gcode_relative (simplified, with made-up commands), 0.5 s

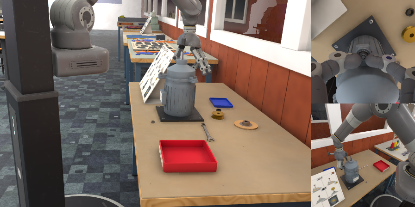R 640 53 208, 0 0 -100, 39 -92 0, 6, tips 0 -15 158, 30 105 172, 0 14 160, -30 104 171. Base. Camera -317 -1035 488, 55 77 -31, 82 -57 4

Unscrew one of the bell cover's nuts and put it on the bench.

G91 G1 X0.6 Y0.6 Z0.1 A-0.1 B-0.2 C24.8 S2.9
M100 (thumb) 0.0 -4.7 2.4
M100 (index) 0.0 -1.0 0.6
M100 (middle) 0.0 7.2 3.6
M100 (ring) 0.0 0.3 -0.1
